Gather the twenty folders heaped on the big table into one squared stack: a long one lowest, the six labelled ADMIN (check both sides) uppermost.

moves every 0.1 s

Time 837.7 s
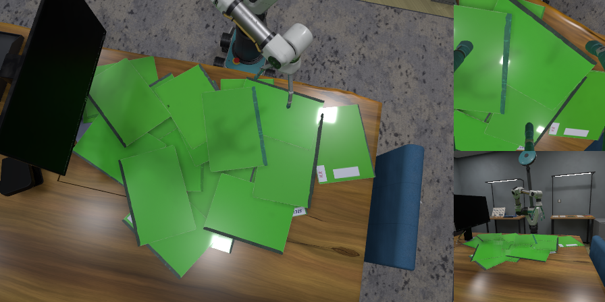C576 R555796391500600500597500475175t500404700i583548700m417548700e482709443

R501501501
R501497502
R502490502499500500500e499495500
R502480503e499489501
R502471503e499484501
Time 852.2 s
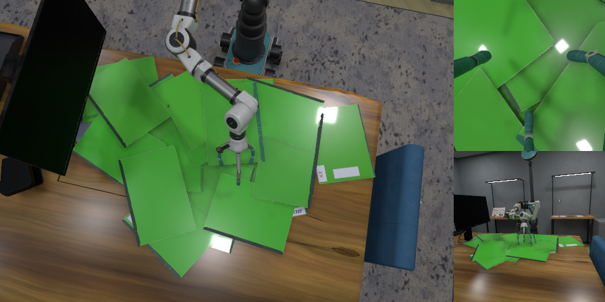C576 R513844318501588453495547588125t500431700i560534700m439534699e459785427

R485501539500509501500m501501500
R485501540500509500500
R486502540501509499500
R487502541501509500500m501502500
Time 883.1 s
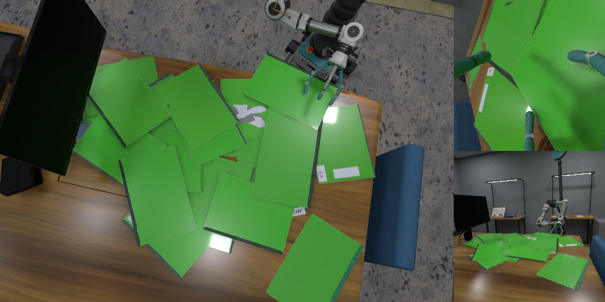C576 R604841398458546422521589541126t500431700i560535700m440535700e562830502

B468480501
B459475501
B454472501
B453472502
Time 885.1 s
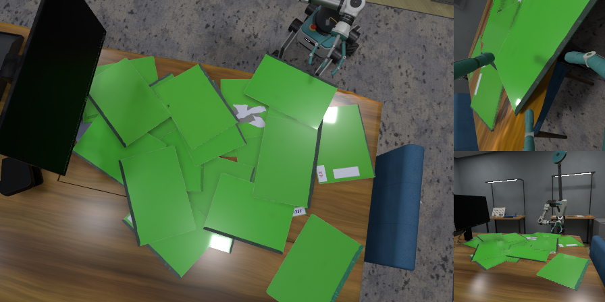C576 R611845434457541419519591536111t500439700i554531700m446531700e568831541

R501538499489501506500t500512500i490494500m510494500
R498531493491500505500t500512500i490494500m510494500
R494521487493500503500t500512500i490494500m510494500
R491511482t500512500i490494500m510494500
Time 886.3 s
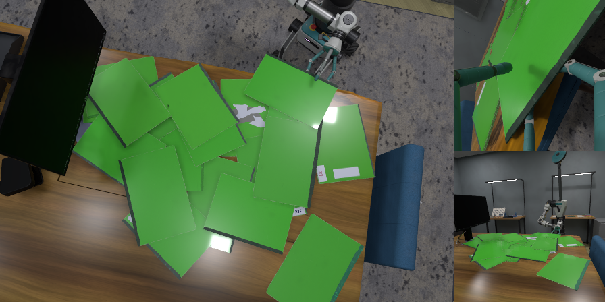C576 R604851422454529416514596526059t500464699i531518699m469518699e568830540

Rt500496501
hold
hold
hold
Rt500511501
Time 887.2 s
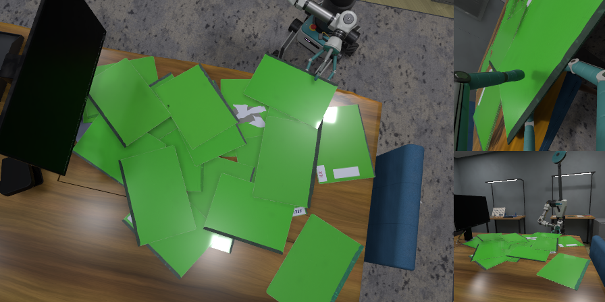C576 R604851422454529416514596525047t500489694i534520699m466520699e568830540

Rt500517495
Rt500515495
Rt500513496
Rt500513496
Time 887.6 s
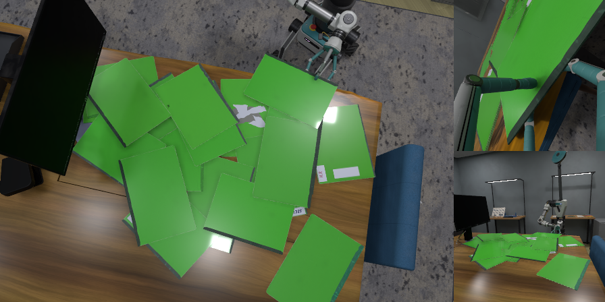C576 R604851422454529416514596525045t500508688i534520699m466520699e568830540

Rt500513496
Rt500513495
Rt500514494
Rt500515492m500497500
Rt500516490
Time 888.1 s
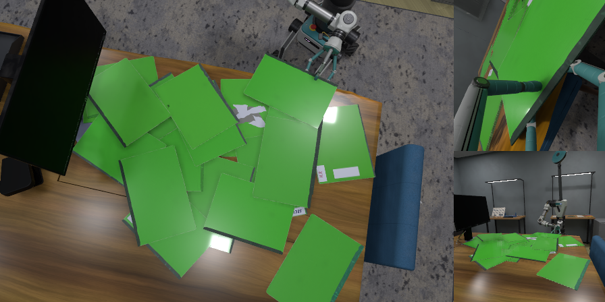C576 R604850422454529416514596525054t500516687i534525699m466525699e568830540

Rt500518487m501495500
R502500500
R502494500e496495496
R502485500500500501500
R501472500499499502500
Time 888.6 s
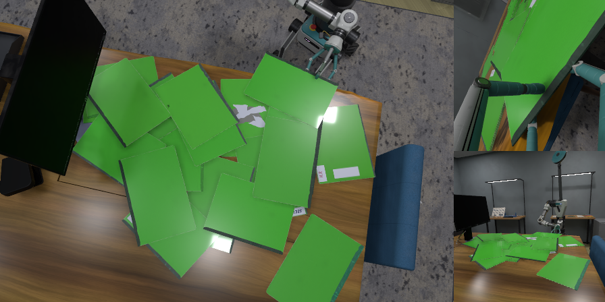C576 R604847422454528416513596525058t500520684i534528699m466526699e567829539

R502463498498498504500
R503457488499492510500
R504457476500485517500
R505460467502480522500t500510497
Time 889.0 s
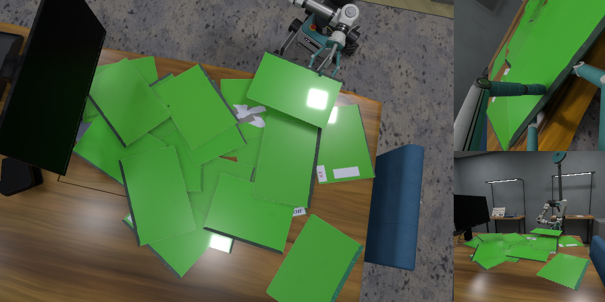C576 R605833417461522411499597525061t500521683i535530699m466527699e563824535

R506463463503477525500t500509498
R507467464503477527500t500509498
R506470466503478528500t500512494e469447481
R505473469502480530500t500515490e473446482
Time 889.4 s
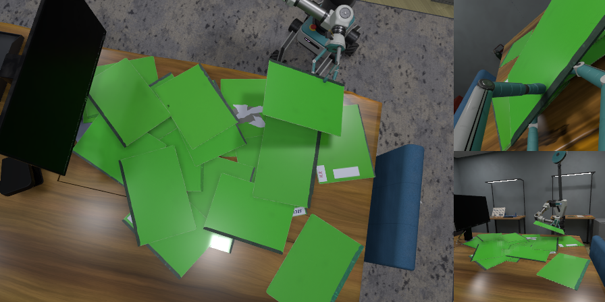C576 R608821404479516404463590523062t500522686i535531700m466529700e553808528

R505475471502481531500t500517487
R504478474501482532500
R504480476501484532500
R503482478500485533500
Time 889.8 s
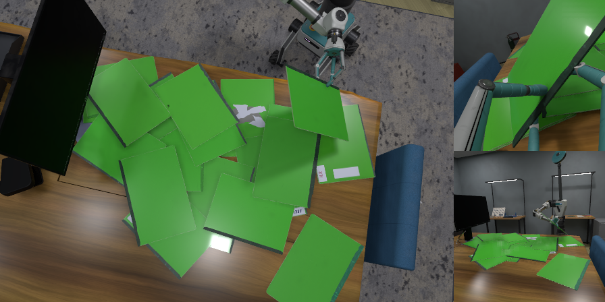C576 R611813395493513401429570514065t500524684i535532700m466530700e547792522

R504483478499486533500
R504483480498486534500
R504484480497487534500
R503484481496487534500
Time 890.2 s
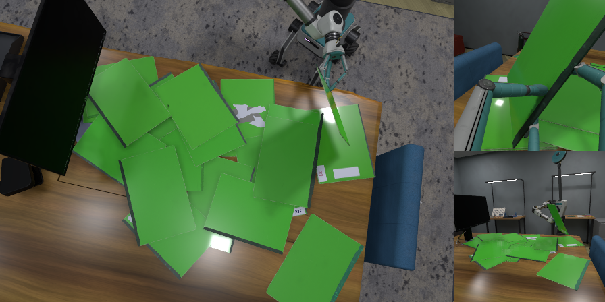C576 R612807388505509401407537499065t500524684i535531700m466530700e545777518

R503485481496488533500
R502486483495490530500
R503489486496492525500
R503493491497494516500
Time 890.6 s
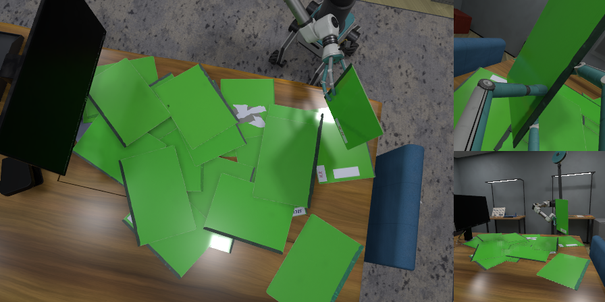C576 R613803383513508401401504487065t500524684i535531699m466530700e546766515

hold
R501499499
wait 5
R502500501
hold
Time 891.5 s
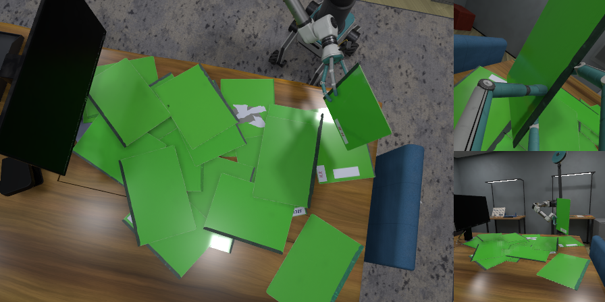C576 R614802382515508401401500485065t500524684i535531699m466530700e546764514

hold
hold
R489503505501500492500
R475505509503501483500
R460508515505501473500
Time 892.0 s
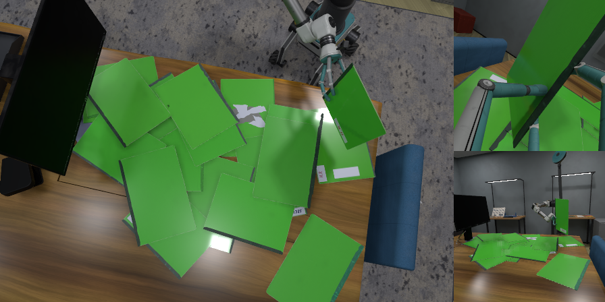C576 R611803383515508401401508485065t500524684i535531699m466530700e543766517

R452509518506501467500
R448511520507501464500
R446512520507501463500
R446511520508502463500
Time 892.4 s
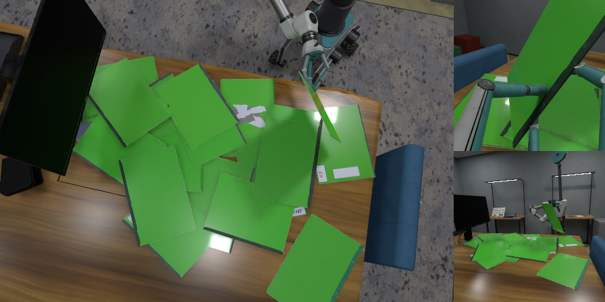C576 R594806389517510402412547489065t500524684i535531699m466530700e533778533

R446511520508502463500
R446511520508502464500
R445512520509502464500
R443512521509503465500
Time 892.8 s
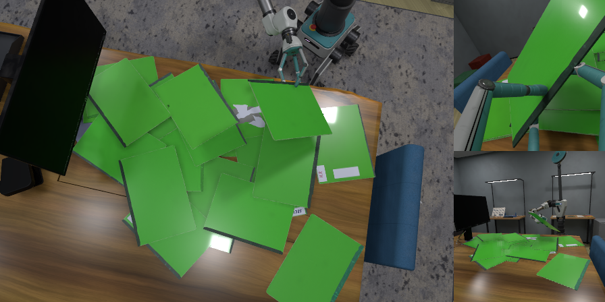C576 R575810396520513403440580498065t500524684i535532699m466530700e529793550

R441512522509503465500
R437513523509503467500
R433514525508502470500
R429515526507501475500
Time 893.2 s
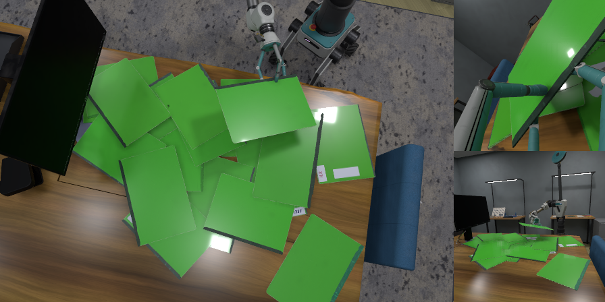C576 R554815403522516404476596510065t500524684i535532699m466530700e530804562

R428515527506501481500
R427515526505500488500e496498516
R427515526504499493500
R429515526503498497500
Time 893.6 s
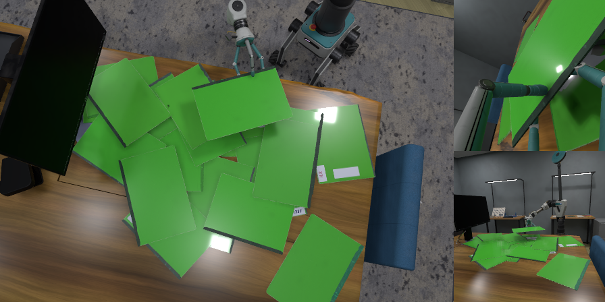C576 R529820412526519405494598518065t500524684i535532699m466530700e529805569

R433515524502498500500
R444512521
R458508515501499501500
R476505509
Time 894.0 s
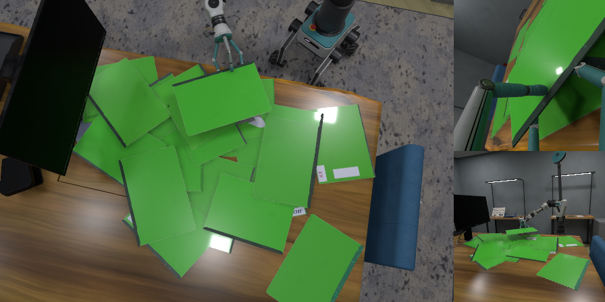C576 R508825419528520406494598520065t500524684i535532699m466530700e529804568

R490502504
hold
hold
hold
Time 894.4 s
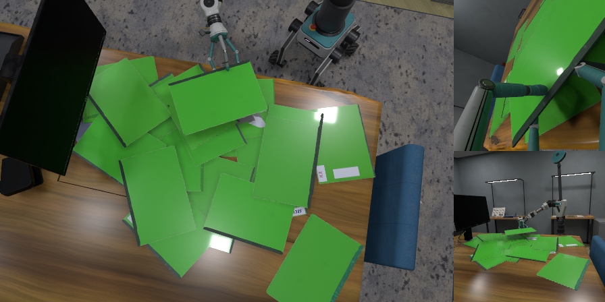C576 R505825420528521406494598520065t500524684i535532699m466530700e528803568

B502500502
B508499507
B516499513
B525499520
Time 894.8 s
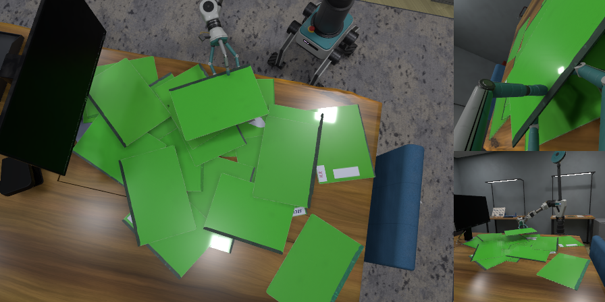C576 R506825413531521407493598520065t500524684i535532699m466530700e526803562

B534498528
B541498534
B547498539
B553499545
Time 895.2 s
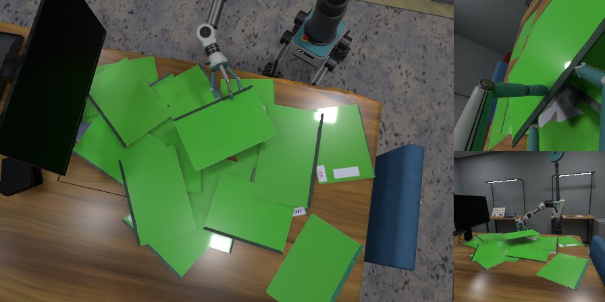C576 R511825383541521411491598519065t500524684i535532699m466530700e515803536

B559499549
B563499552
B566499555
B568499557
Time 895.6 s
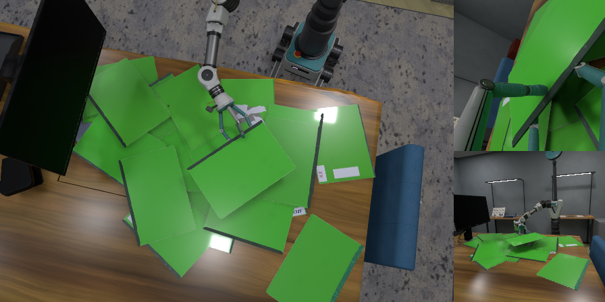C576 R524825339555521419488598517065t500524684i535532699m466530700e504803493

B569499558
B569499558
B568499557
B566499555
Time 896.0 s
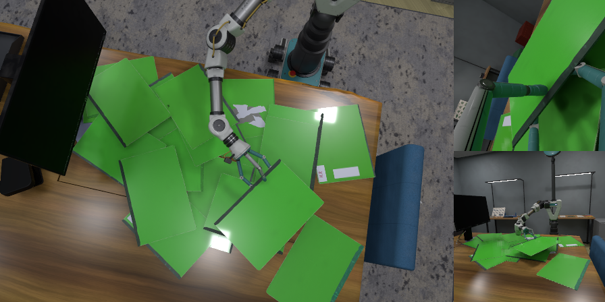C576 R547826296568521430485598515065t500524684i535532699m466530700e499803443

B562498552
B558498548
B553499544
B546499539
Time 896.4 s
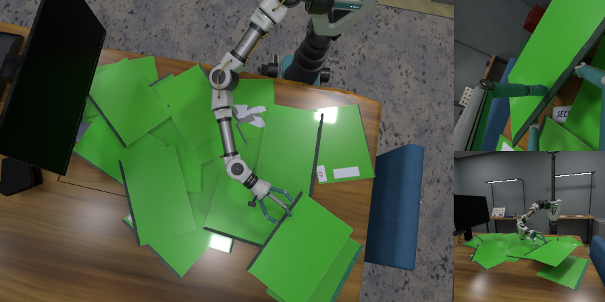C576 R570826263578521441483598513065t500524684i535532699m466530700e502803400

B539499533
B532498527
B524498520
B515499513
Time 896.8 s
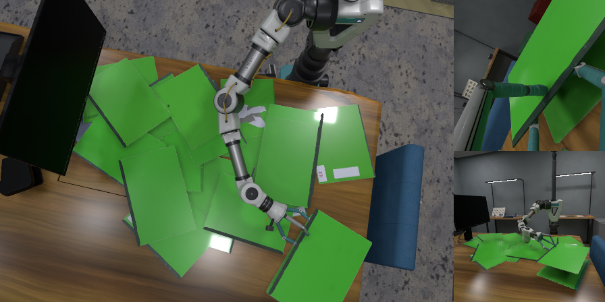C576 R585826248582521447482598511065t500524684i535532699m466530700e507803377

B506500506
hold
hold
hold
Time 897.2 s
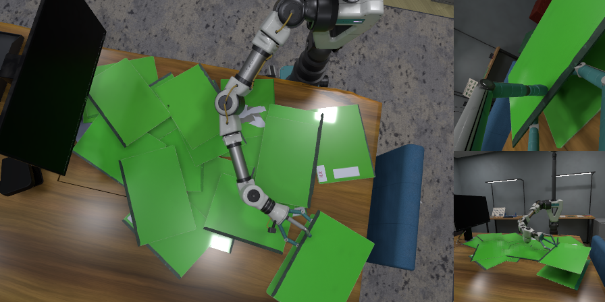C576 R586825248582521447482598511065t500524684i535532699m466530700e507803374

hold
hold
hold
R499512500500500502500
R497524499501501504500
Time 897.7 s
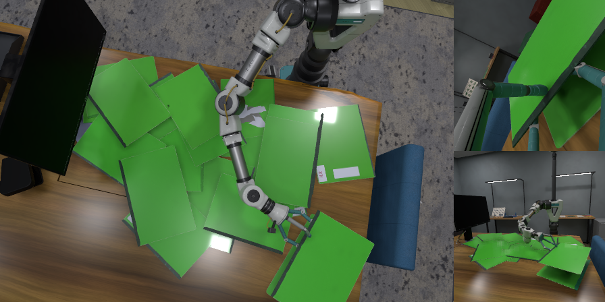C576 R585826247582522447482598511065t500524684i535532699m466530700e508803374

R496535498503501505500
R496538498503502506500
R497534499
R498527500
